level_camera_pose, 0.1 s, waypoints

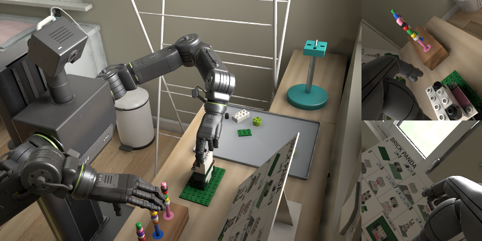R -129 568 460, 34 94 1, 94 -34 3, 81, tips 13 -10 103, 18 89 104, 3 90 105, -11 90 102, -24 88 86. L 18 715 774, 0 100 0, 42 0 91, 81, tips 12 10 103, 20 -87 105, 5 -87 105, -8 -34 56, -18 -33 50. Base. Camera 854, -5 61 79, 100 8 0
R468642365534594501594466503081t500500500i500500500m500500500r500500500l500500500 L505679443500600500542500591081t500500500i500500500m500500500r500500500l500500500 B500500500

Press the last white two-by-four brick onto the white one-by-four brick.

R468642365533594501594467502081 L505678444500600500541500591078t500495501i500504500m500508500 B501500500
